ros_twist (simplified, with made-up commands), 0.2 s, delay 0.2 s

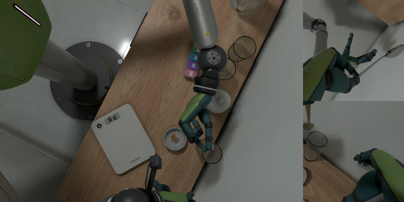R 605 -227 233, 0 0 -100, 100 0 0, 96, tips 15 -12 123, 21 106 124, 4 106 125, -13 107 122, -28 104 102. L 632 -73 312, 68 -72 10, 66 68 32, 0, tips 15 -41 124, 17 -52 125, 7 -45 63, -10 -43 56, -22 -42 51. Camera 470 -39 976, -2 4 -100, 93 36 0

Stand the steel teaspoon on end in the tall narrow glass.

right_twist: {linear: {x: 0.000, y: 0.000, z: 0.000}, angular: {x: 0.00, y: 0.00, z: 0.00}}
right_gripper: {position: 0.096}
right_thumb: {thumb_x: 0.000, thumb_y: 0.000, thumb_z: 0.000}
right_index: {index_x: 0.000, index_y: 0.000, index_z: 0.000}
right_middle: {middle_x: 0.000, middle_y: 0.000, middle_z: 0.000}
right_ring: {ring_x: 0.000, ring_y: 0.000, ring_z: 0.000}
right_little: {little_x: 0.000, little_y: 0.000, little_z: 0.000}
left_twist: {linear: {x: 0.088, y: -0.010, z: -0.005}, angular: {x: -0.22, y: 0.45, z: 0.46}}
left_gripper: {position: 0.000}
left_thumb: {thumb_x: 0.000, thumb_y: 0.000, thumb_z: 0.000}
left_index: {index_x: 0.000, index_y: 0.000, index_z: 0.000}
left_middle: {middle_x: 0.000, middle_y: 0.000, middle_z: 0.000}
left_ring: {ring_x: 0.000, ring_y: 0.000, ring_z: 0.000}
left_little: {little_x: 0.000, little_y: 0.000, little_z: 0.000}
